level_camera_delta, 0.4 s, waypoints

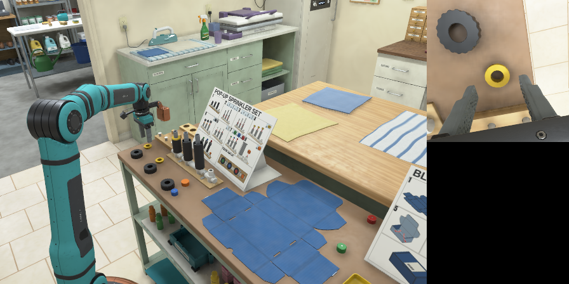R -347 737 1372, 0 100 -1, -61 1 79, 55. Base. Camera 793, -2 49 87, 100 4 0

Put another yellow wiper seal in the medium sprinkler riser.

R501540499500500500500 B500500500
